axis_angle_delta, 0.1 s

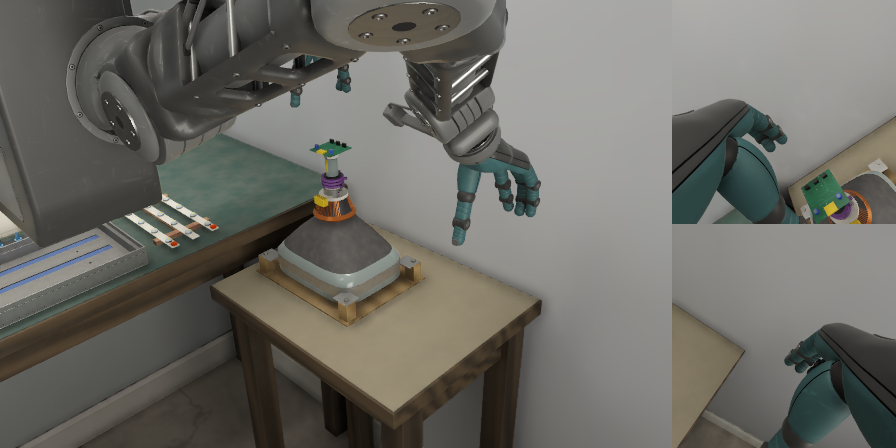R 398 -363 295, 0 0 -100, 100 0 0, 96, tips 15 -12 123, 21 106 124, 4 106 125, -13 107 122. L 459 31 378, 0 0 -100, -100 3 0, 91, tips 15 6 124, 24 -100 126, 6 -100 125, -10 -40 66. Base. Camera -241 -804 714, 57 67 -48, 74 -67 -6

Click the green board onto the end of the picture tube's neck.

done
